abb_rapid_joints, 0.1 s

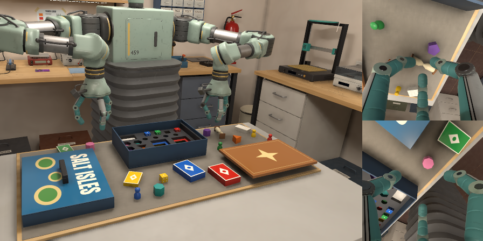R joints 92 68 -102 144 -128 101 45, 306 -282 112, 0 0 -100, -100 0 0, 81, tips 0 -49 147, 42 24 147, -42 25 146. L joints 85 39 -94 122 -130 104 -94, 410 149 93, 0 -1 -100, -81 -58 0, 29, tips 0 23 147, 19 -11 146, -19 -11 146. Torso joints 409. Base. Camera 1250 -615 501, -76 54 -36, 56 82 6
T_ROB_R: MoveAbsJ [92.4,67.5,-101.6,143.5,-128.3,100.5,45.2], vmax, fine, tool0;
T_ROB_R: g_MoveTo 81.1;
T_ROB_R: Set_thumb [0.0,-48.7,147.0];
T_ROB_R: Set_index [41.8,24.0,146.8];
T_ROB_R: Set_middle [-42.1,24.6,146.4];
T_ROB_L: MoveAbsJ [84.8,38.9,-93.7,121.5,-129.8,103.6,-94.0], vmax, fine, tool0;
T_ROB_L: g_MoveTo 28.6;
T_ROB_L: Set_thumb [0.0,22.8,146.9];
T_ROB_L: Set_index [19.3,-11.0,146.5];
T_ROB_L: Set_middle [-19.0,-10.9,146.3];
Set_torso [408.5];
Set_base [0.0,0.0,0.0];

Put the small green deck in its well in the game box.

T_ROB_R: MoveAbsJ [94.0,76.7,-105.5,141.9,-129.3,98.9,22.3], vmax, fine, tool0;
T_ROB_R: g_MoveTo 81.4;
T_ROB_R: Set_thumb [0.0,-48.9,147.0];
T_ROB_R: Set_index [42.1,24.2,146.8];
T_ROB_R: Set_middle [-42.3,24.7,147.1];
T_ROB_L: MoveAbsJ [81.4,41.2,-95.5,116.3,-131.6,99.4,-98.0], vmax, fine, tool0;
T_ROB_L: g_MoveTo 28.7;
T_ROB_L: Set_thumb [0.0,22.2,147.2];
T_ROB_L: Set_index [19.6,-10.9,146.3];
T_ROB_L: Set_middle [-19.3,-11.0,146.4];
Set_base [-0.1,-0.2,0.0];
